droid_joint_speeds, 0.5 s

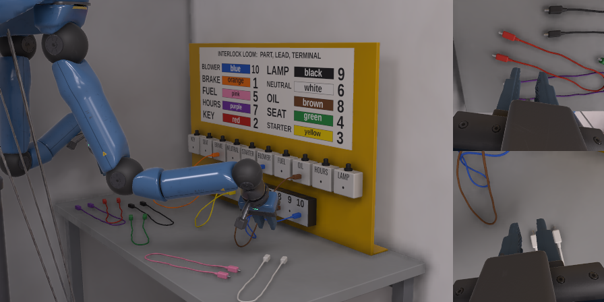R joints 48 18 82 41 -92 -76, 513 -480 106, 56 37 -74, 54 -84 -1, 24. L joints 19 -12 132 8 -107 -26, 374 290 135, 25 -4 -97, -17 -98 0, 24. Torso joints 774. Base. Camera -450 -1723 596, 55 82 -18, 83 -56 -2

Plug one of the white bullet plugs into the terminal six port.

[0.06, 0.05, -0.40, 0.06, 0.16, -0.37, 0.75, 0.00, 0.00, 0.00, 0.00, 0.00, 0.00, 0.74, 0.000, 0.000, 0.000, 0.000]
